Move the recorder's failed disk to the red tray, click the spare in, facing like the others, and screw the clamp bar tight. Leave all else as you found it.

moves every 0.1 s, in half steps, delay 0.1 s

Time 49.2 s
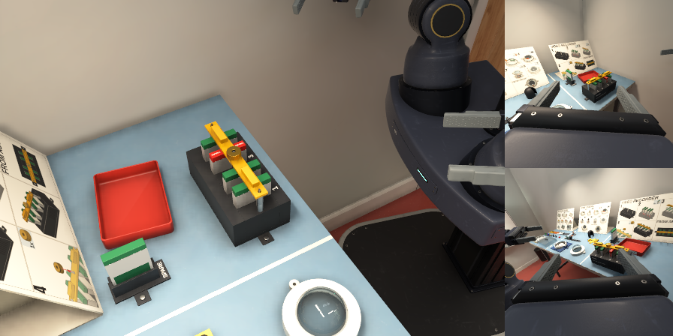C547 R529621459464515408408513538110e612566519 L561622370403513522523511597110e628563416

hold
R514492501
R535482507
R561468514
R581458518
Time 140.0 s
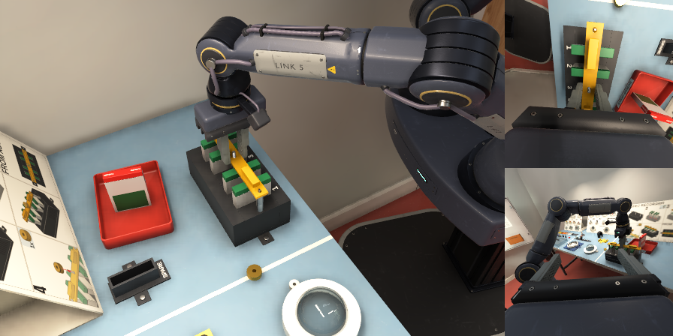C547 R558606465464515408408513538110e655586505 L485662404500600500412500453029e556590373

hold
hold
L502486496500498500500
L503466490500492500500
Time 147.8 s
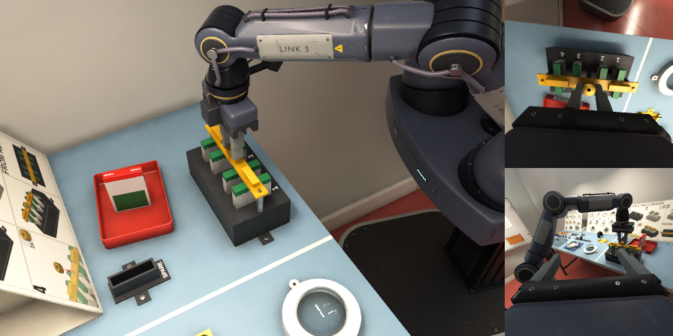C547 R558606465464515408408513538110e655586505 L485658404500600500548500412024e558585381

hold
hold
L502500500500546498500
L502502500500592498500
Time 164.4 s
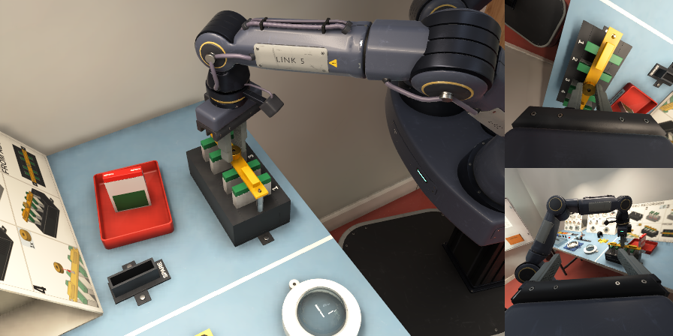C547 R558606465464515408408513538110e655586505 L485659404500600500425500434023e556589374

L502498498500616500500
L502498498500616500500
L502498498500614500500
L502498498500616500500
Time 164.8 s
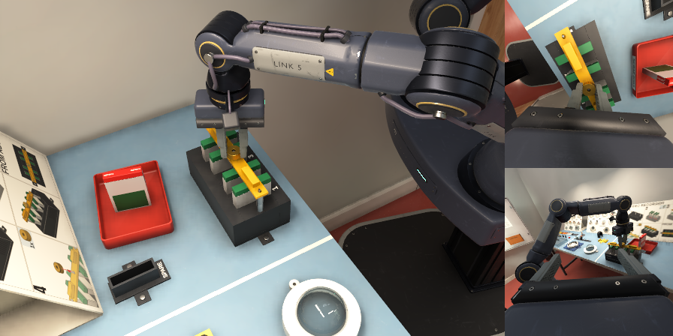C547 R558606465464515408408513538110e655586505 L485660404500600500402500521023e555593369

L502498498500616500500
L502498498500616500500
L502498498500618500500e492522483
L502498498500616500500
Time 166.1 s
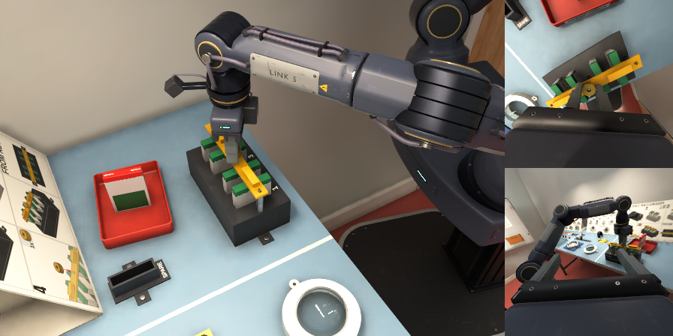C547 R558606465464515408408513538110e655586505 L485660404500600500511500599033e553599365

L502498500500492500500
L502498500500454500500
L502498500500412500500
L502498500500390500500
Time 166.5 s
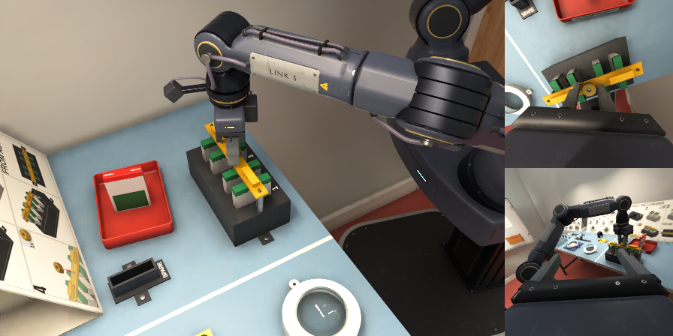C547 R558606465464515408408513538110e655586505 L485659404500600500478500598034e553597366

L502498500500386500500e505488509
L502498500500382500500
L502500500500386500500
L502498500500384500500
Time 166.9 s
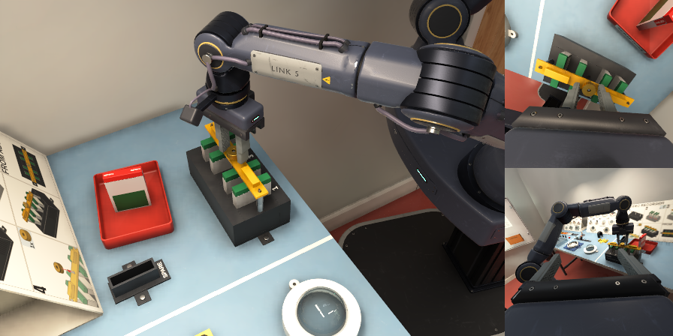C547 R558606465464515408408513538110e655586505 L485659404500600500419500559034e554595367

L502498500500384500500
L502498500500384500500
L502498498500386500500
L502498500500386500500
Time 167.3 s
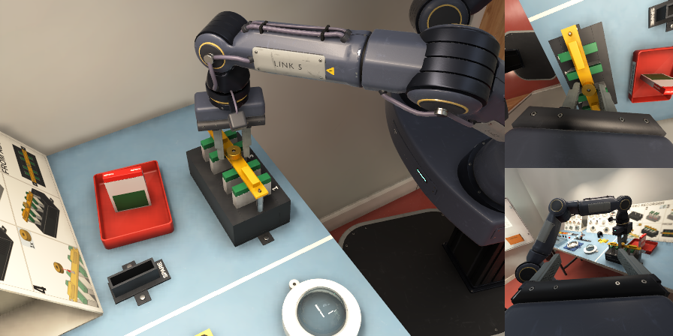C547 R558606465464515408408513538110e655586505 L485660404500600500402500479034e555592371

L502498500500386500500e505490515
L502498500500384500500
L502498498500384500500
L502498500500384500500
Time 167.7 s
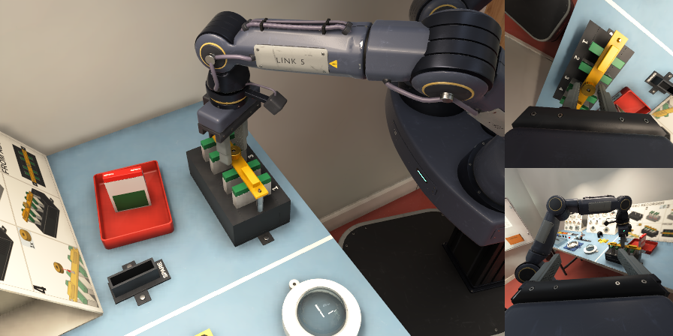C547 R558606465464515408408513538110e655586505 L485660404500600500449500414034e557589375

L502498500500384500500
L502498500500386500500
L502498500500386500500
L502500500500384500500
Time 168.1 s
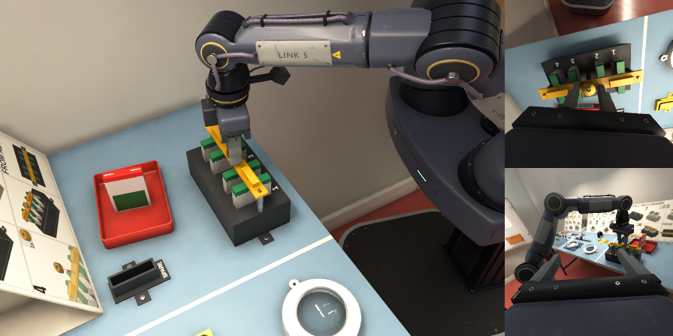C547 R558606465464515408408513538110e655586505 L485659404500600500539500408034e558586381

L502500500500384500500
L502498500500388500500e504492517
L502498500500386500500
L502498498500386500500
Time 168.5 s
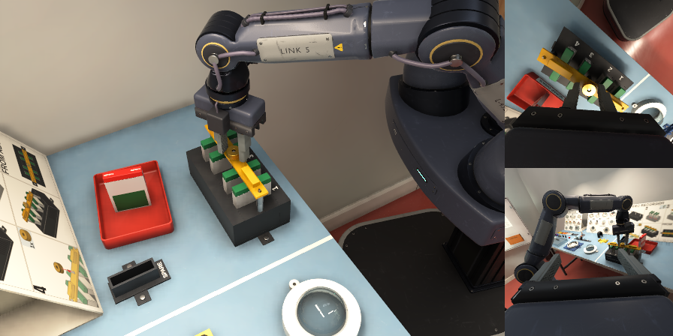C547 R558606465464515408408513538110e655586505 L485659404501600500595500468034e559584385

L502498500500386500500
L502498500500384502500
L502500500500386502500
L504498500500386500500
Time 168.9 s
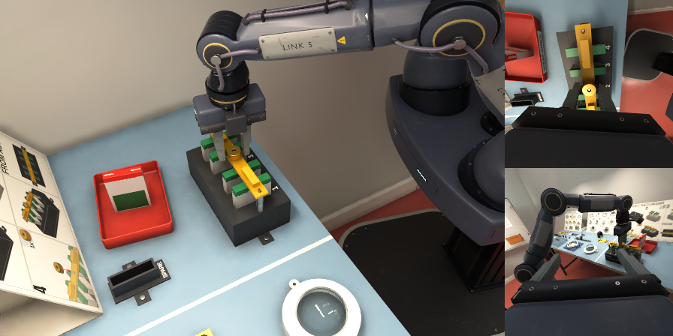C547 R558606465464515408408513538110e655586505 L485660404500600500592500540034e560583389

L502498498500394500500
L502498498500430500500
hold
hold
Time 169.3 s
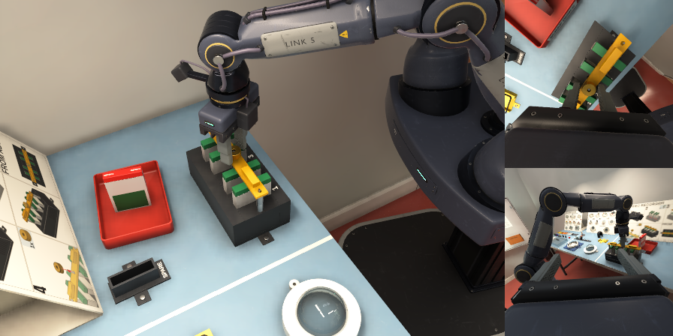C547 R558606465464515408408513538110e655586505 L485659404500600500552500585034e560582394

hold
L502498500500500500466
hold
hold
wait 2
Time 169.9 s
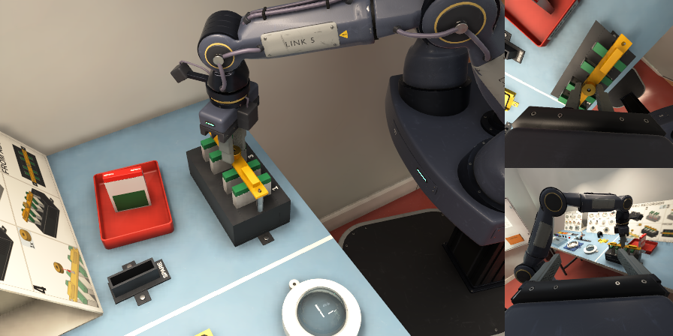C547 R558606465464515408408513538110e655586505 L485659404500600500552500586025e560582394

hold
L502500500500526500500
L502500500500570500500
L502500500500604500500e497504470
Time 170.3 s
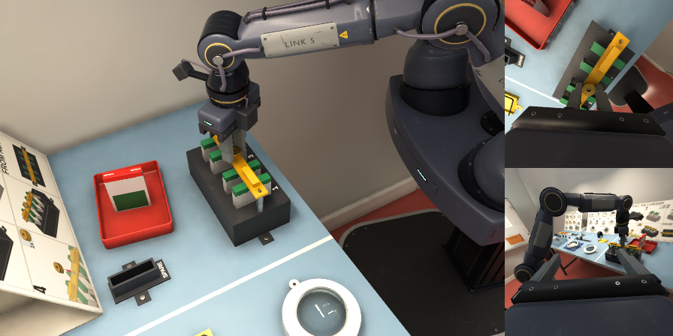C547 R558606465464515408408513538110e655586505 L485659404500600500563500578025e560582394

L502500500500612500500
L502500500500614500500
L502500500500614500500
L502500500500614500500
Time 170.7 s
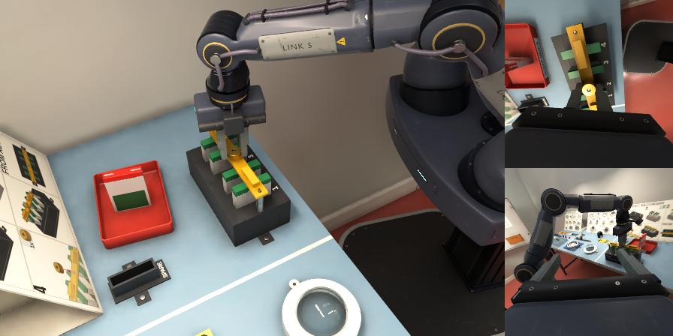C547 R558606465464515408408513538110e655586505 L485659404500600500600500498025e559583387

L502500500500616500500
L502500500500616500500
L502500500500616500500
L502500500500614500500
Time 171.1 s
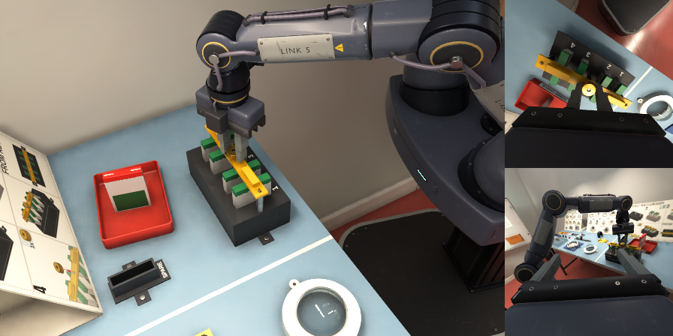C547 R558606465464515408408513538110e655586505 L485659404500600499573500431025e559584384

L502500500500614498500
L502500500500616498500e493516473
L502500500500614500500
L502500498500614500500
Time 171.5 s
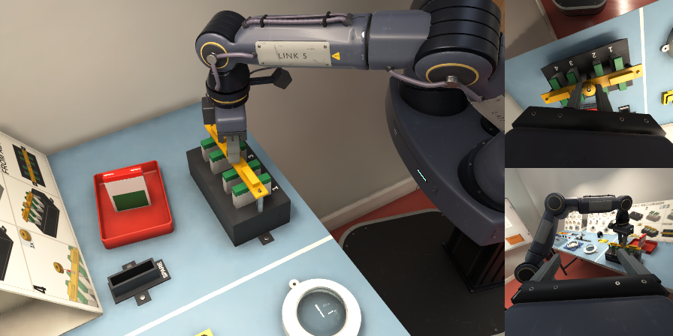C547 R558606465464515408408513538110e655586505 L485660404500600500489500401025e557587377

L502500498500618500500
L502500498500618500500
L502500498500616500500
L502500498500614500500
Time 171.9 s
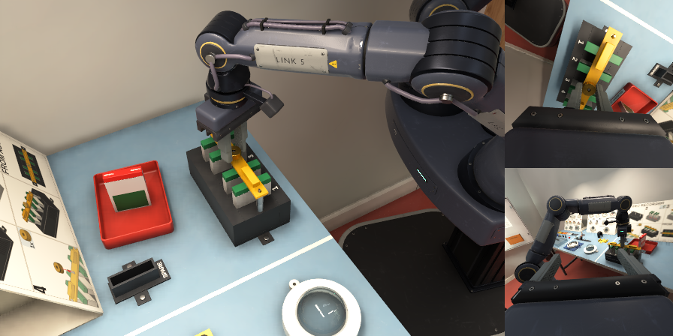C547 R558606465464515408408513538110e655586505 L485660404500600500419500442025e556590373

L502500498500616500500
L502500498500614500500
L502500498500614500500e492520479
L502500498500614500500
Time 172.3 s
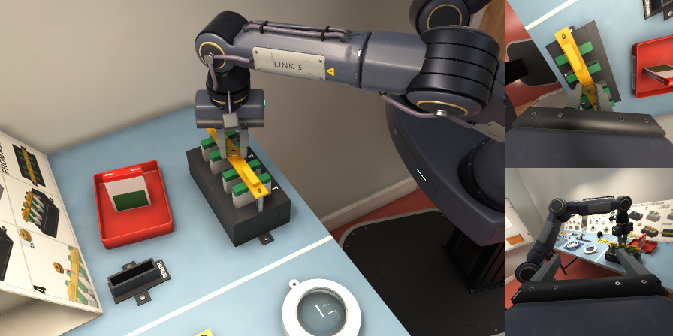C547 R558606465464515408408513538110e655586505 L485660404500600500402500522025e555593370

L502500498500614500500
L502500498500614500500
L502500498500618500500
L502500498500614500500
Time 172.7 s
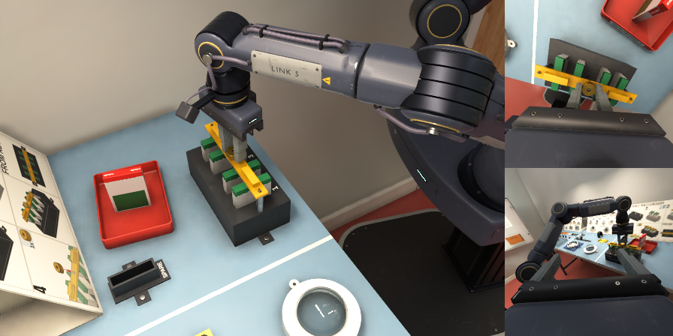C547 R558606465464515408408513538110e655586505 L485660404500600500451500587025e554596367

L502500498500614500500
L502500498500592500500e493518487
L502500500500546500500
hold
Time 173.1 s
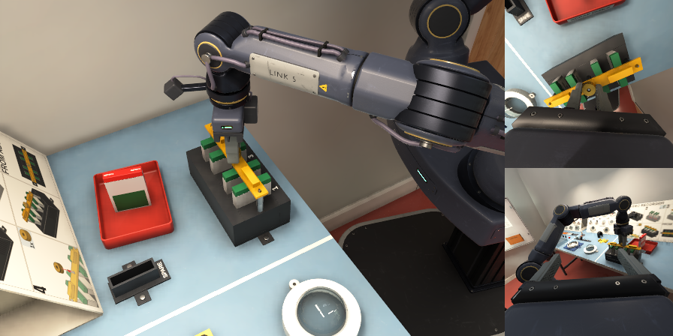C547 R558606465464515408408513538110e655586505 L485660404500600500509500600025e553599365

hold
L502500500500500500510
L502500498500500500509
hold
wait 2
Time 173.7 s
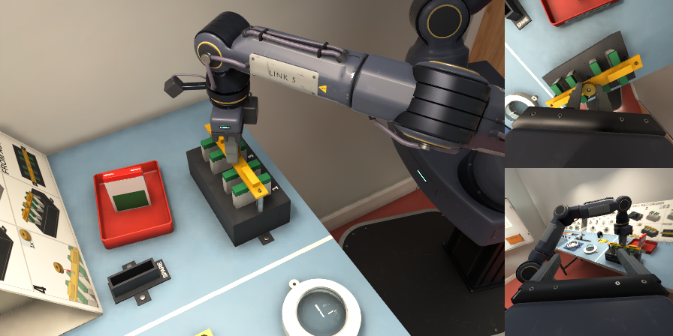C547 R558606465464515408408513538110e655586505 L485660404500600500510500599032e552599364

hold
L502498502500492502500
L502496502500454502500
L502496500500414500500
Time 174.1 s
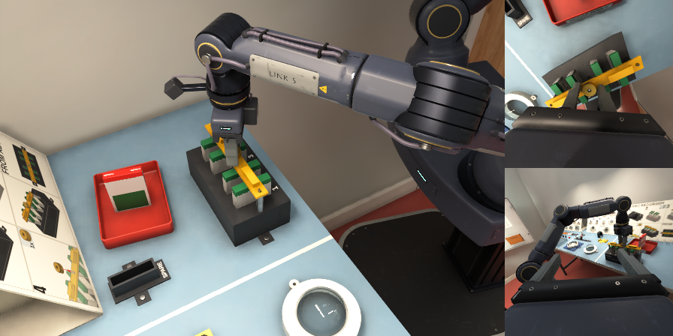C547 R558606465464515408408513538110e655586505 L485660404500600500505500600034e553599364

L502498500500392500500
L502500500500386500500
L502498500500386500500
L502496500500386500500e505488511
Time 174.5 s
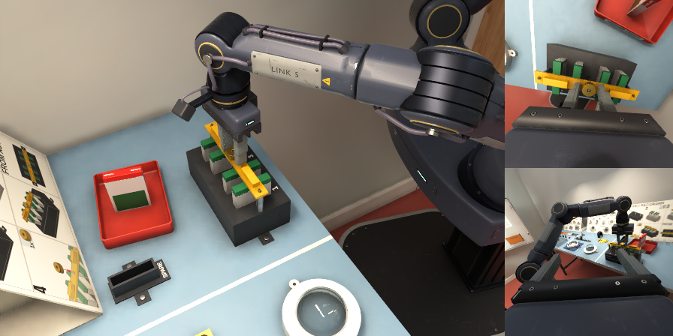C547 R558606465464515408408513538110e655586505 L485660404500600500434500575034e554596367

L502498500500388500500
L502500500500386500500
L502498500500388500500
L502496500500388500500
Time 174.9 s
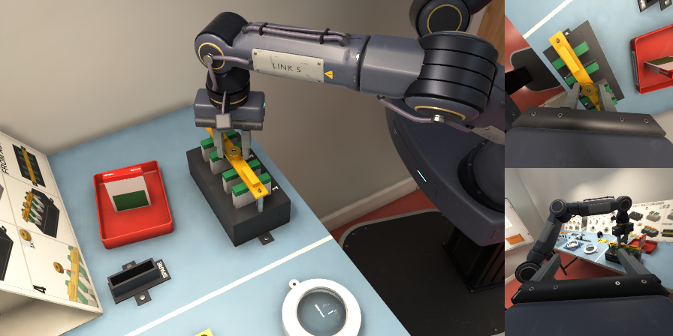C547 R558606465464515408408513538110e655586505 L485660404500600500400500492034e555592371

L502498500500386500500
L502498500500386500500
L502498500500386500500
L502498498500386502500
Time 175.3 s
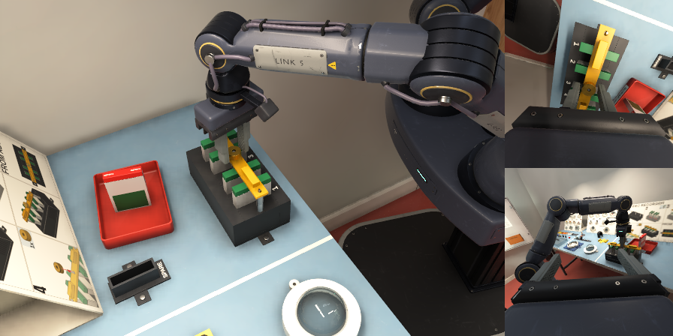C547 R558606465464515408408513538110e655586505 L485660404500600500430500428034e556590374

L502498498500388500500e505490513
L502498500500388500500
L502500500500388500500
L502498500500388500500
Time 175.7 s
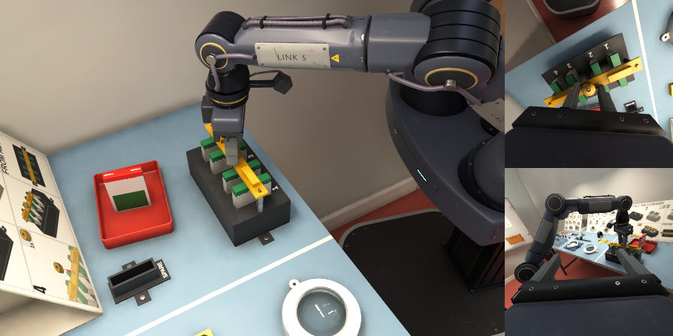C547 R558606465464515408408513538110e655586505 L485660404500600500514500401034e558587379

L502498500500386500500
L502498500500388500500
L502498498500386500500
L502498498500394500500
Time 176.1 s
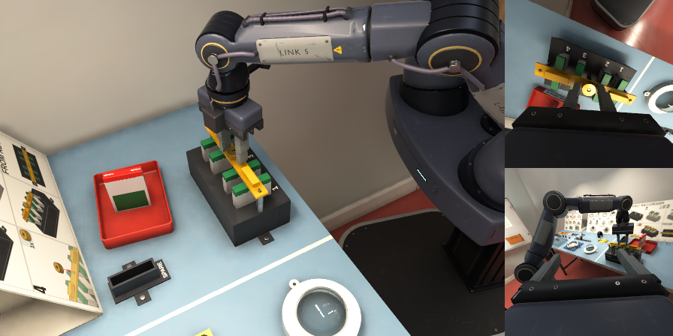C547 R558606465464515408408513538110e655586505 L485660404500600500577500436034e558585383

L502498500500434502500
L502498500500472502500
hold
hold
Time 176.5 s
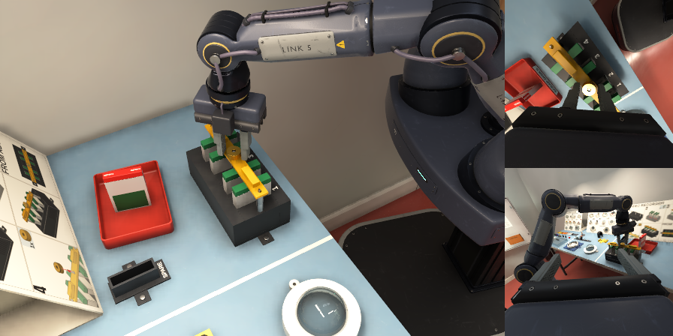C547 R558606465464515408408513538110e655586505 L485659404500600500596500472034e559584386

L502500500500502500466
hold
hold
hold
hold
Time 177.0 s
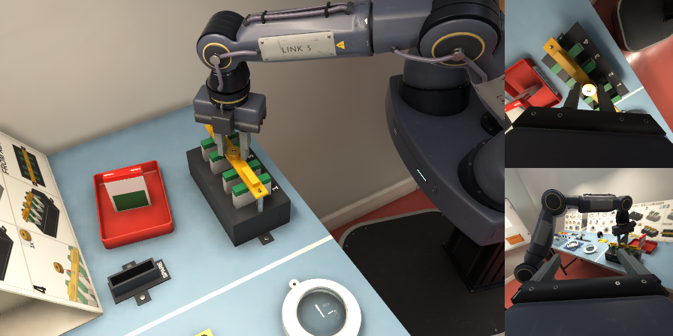C547 R558606465464515408408513538110e655586505 L485660404500600500596500471025e559584386

hold
L502498498500508500500
L502498498500544500500
L502498500500584500500e494510475
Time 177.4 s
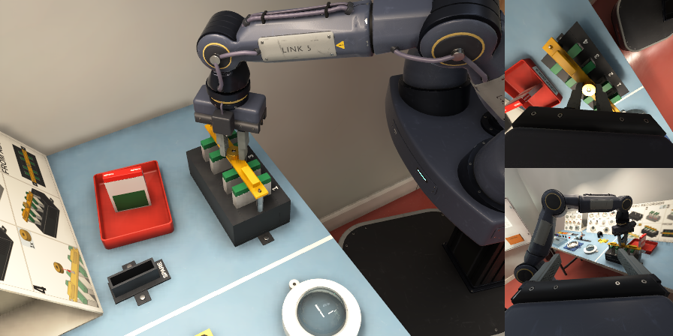C547 R558606465464515408408513538110e655586505 L485660404500600500595500469024e559584386

L502498500500608500500
L502498500500612500500
L502498500500612500500
L502498500500610500500
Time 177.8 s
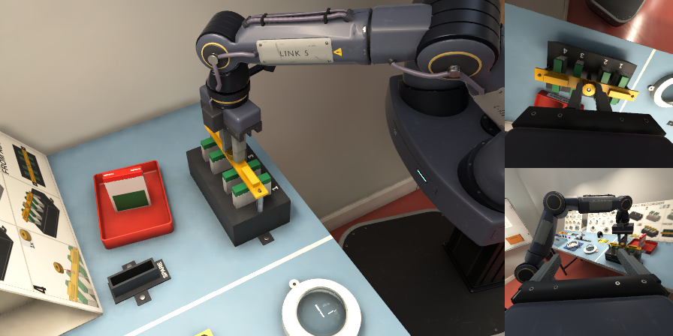C547 R558606465464515408408513538110e655586505 L485660404500600500553500415023e558586381

L502498500500610500500
L502498498500612500500
L502498498500610500500
L502498498500612500500
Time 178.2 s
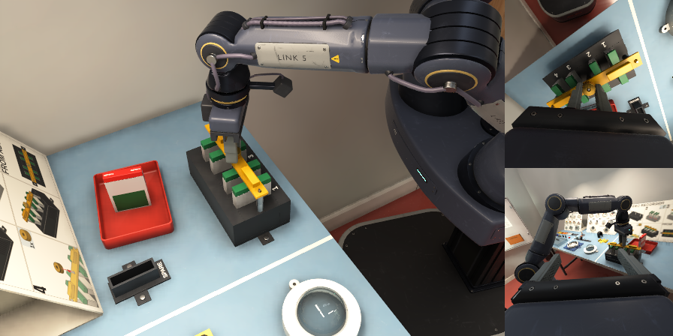C547 R558606465464515408408513538110e655586505 L485660404500600500466500406023e557588376

L502498498500610500500
L502498498500612500500
L502498498498612500500e492516479
L502498498500610500500
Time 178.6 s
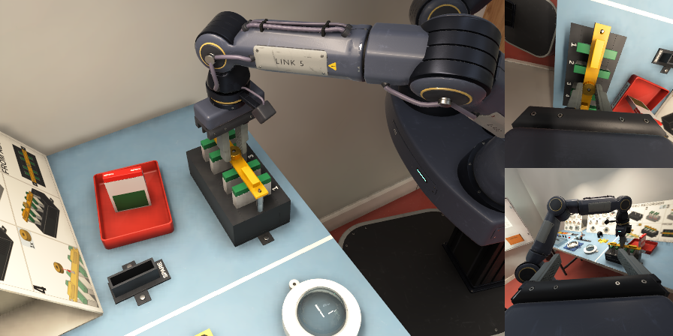C547 R558606465464515408408513538110e655586505 L485660404500600500409500460023e556591372

L502498498500610500500
L502498498500610500500
L502498498500612500500
L502498498500610500500
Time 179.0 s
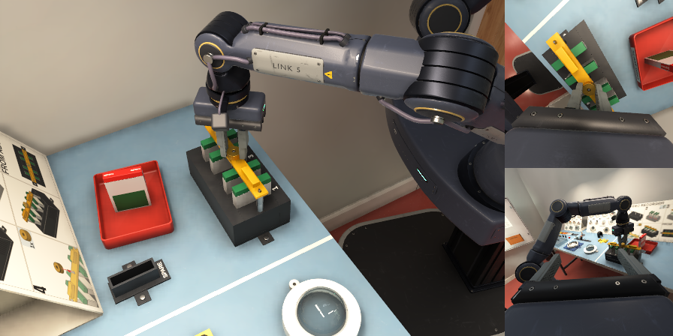C547 R558606465464515408408513538110e655586505 L485660404500600500404500529023e555593369

L502498498500610500500
L502498498500602500500
L502498498500568502500
L502498500500530502500e499510492
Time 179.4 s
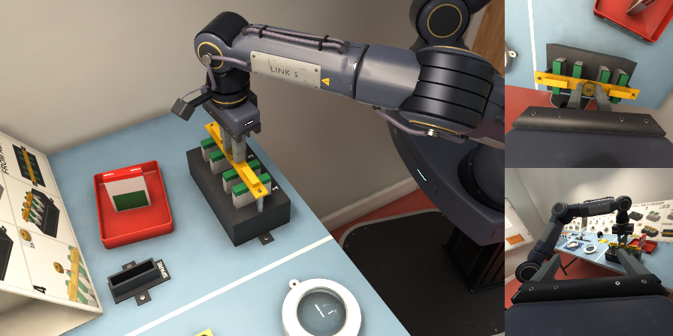C547 R558606465464515408408513538110e655586505 L485660404500600500451500587023e553596367

hold
hold
L502498500500530500500
L502498500500554500500
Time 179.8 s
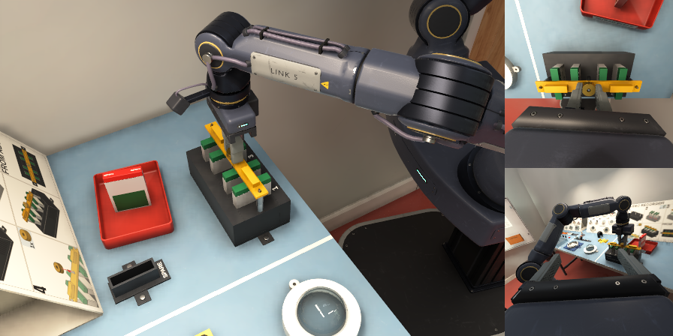C547 R558606465464515408408513538110e655586505 L485660404500600500461500592024e553597366

L504498500500562500500
L504498500500558500500
L504498498500540500500
hold
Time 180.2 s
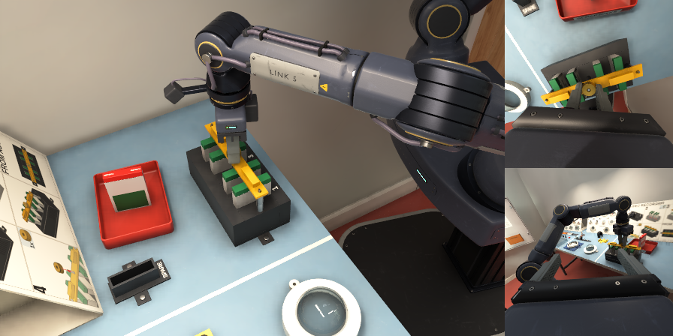C547 R558606465464515408408513538110e655586505 L485660404500600500498500600025e553599365

hold
hold
L502498500500500500525
hold
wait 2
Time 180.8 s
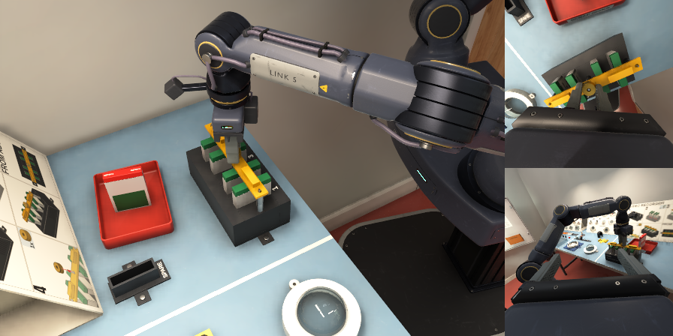C547 R558606465464515408408513538110e655586505 L485660404500600500505500600027e553599364

hold
hold
L502490500500500502500
L500474500500500504500
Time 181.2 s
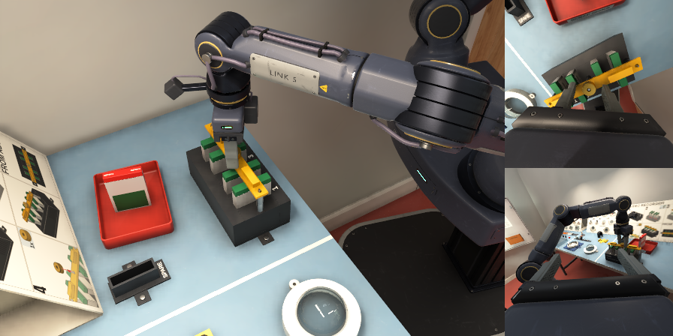C547 R558606465464515408408513538110e655586505 L485660404500600500505500600050e553599364

L504458500501500514500
L508454499503500526500
L517458496503500534500
L520460496504500539500
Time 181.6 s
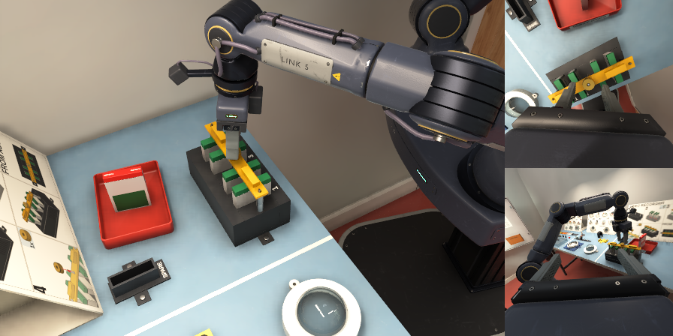C547 R558606465464515408408513538110e655586505 L485653404490600501505500600050e558594362

L526462499504500539500
L528462499504500541500
L530464499504500539500
L532466497504500539500
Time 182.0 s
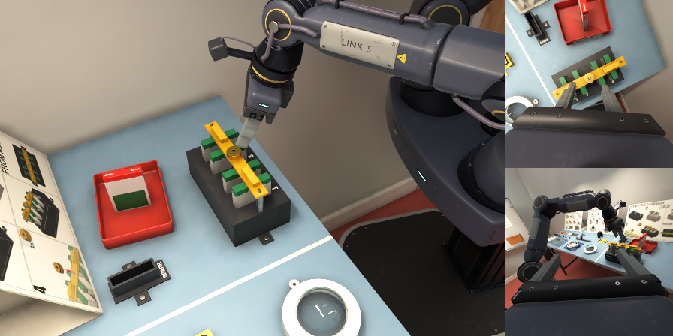C547 R558606465464515408408513538110e655586505 L490645404462592503506499600050e575583355

L532466497502500540500e589460491
L532464497502500540500
L532466497504500539500
L534466497504500539500
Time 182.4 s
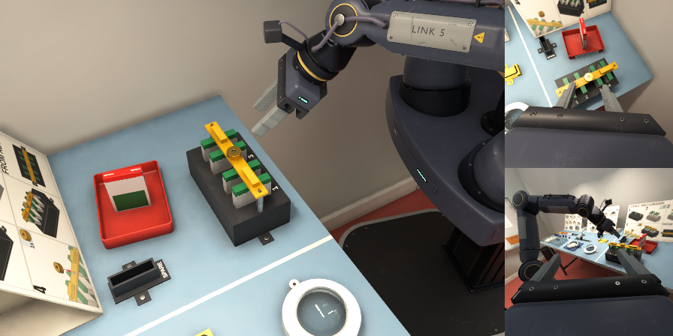C547 R558606465464515408408513538110e655586505 L497638403437577505506499600050e594574353

L532472497503500532500
L526478499501502526500
L516488500502500516500
hold
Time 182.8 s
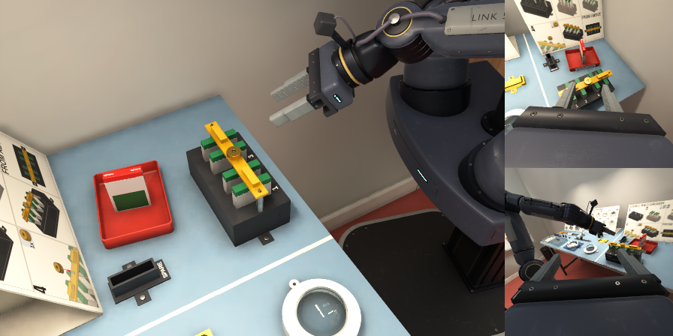C547 R558606465464515408408513538110e655586505 L504632403419559507507498600050e612567359

hold
hold
hold
hold
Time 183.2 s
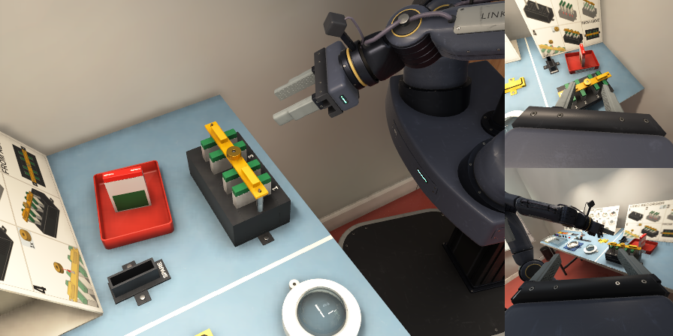C547 R558606465464515408408513538110e655586505 L504631403418557507506498600050e612567360

hold
L500500500
hold
hold
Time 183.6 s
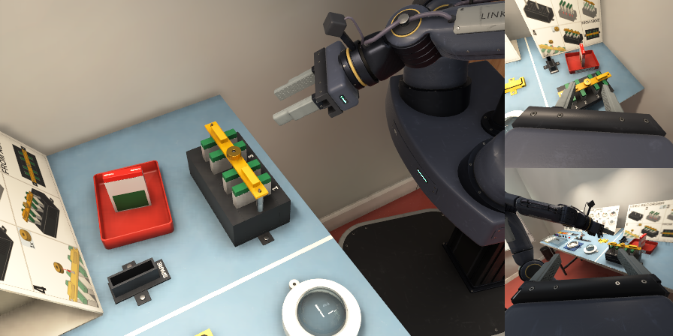C547 R558606465464515408408513538110e655586505 L504631403418557507506498600050e612567359

L500500500
hold
hold
hold
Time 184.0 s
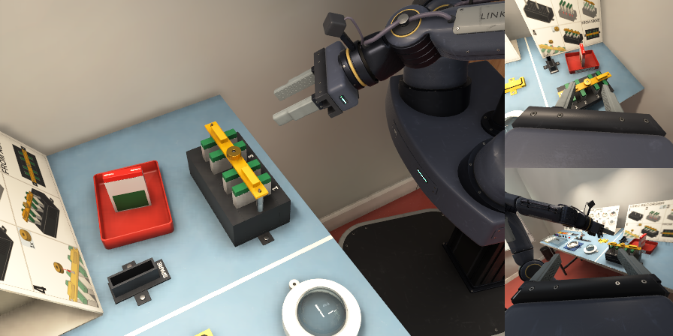C547 R558606465464515408408513538110e655586505 L504631403418557507506498600050e612567359

done
